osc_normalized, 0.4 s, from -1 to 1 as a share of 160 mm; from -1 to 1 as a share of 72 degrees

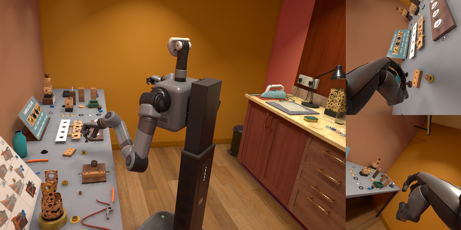R 529 -393 309, 57 -9 -82, 81 -14 57, 16, tips 17 24 108, 26 69 109, 6 44 75, -13 40 67. L 485 278 114, 23 48 -85, -97 9 -22, 0, tips 17 -34 108, 24 -52 109, 6 -44 67, -13 -42 59. Base. Camera -624 1195 809, 47 -81 -34, -84 -53 9

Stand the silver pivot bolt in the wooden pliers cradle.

[-0.006, -0.007, 0.002, 0.000, 0.000, 0.000, 0.67, 0.000, 0.000, 0.000, 0.000, 0.000, 0.000, 0.000, 0.000, 0.000, 0.000, 0.000, 0.000, 0.001, -0.003, -0.002, 0.005, 0.003, -0.002, 1.00, 0.000, 0.000, 0.000, 0.000, 0.000, 0.000, 0.000, 0.000, 0.000, 0.000, 0.000, 0.000, -0.439, -0.029, 0.108]
